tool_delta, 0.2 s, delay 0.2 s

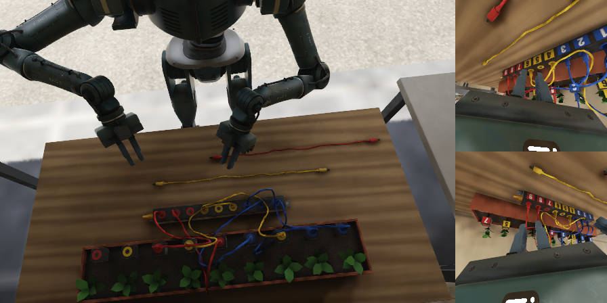R -294 703 286, 26 77 -59, 77 20 60, 19. L -34 778 299, -31 78 -55, 74 -16 -65, 19. Base. Camera 1729, -4 92 40, 100 4 0

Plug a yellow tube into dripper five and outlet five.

R499528522493524475500 L563559469506526520500 B500500500
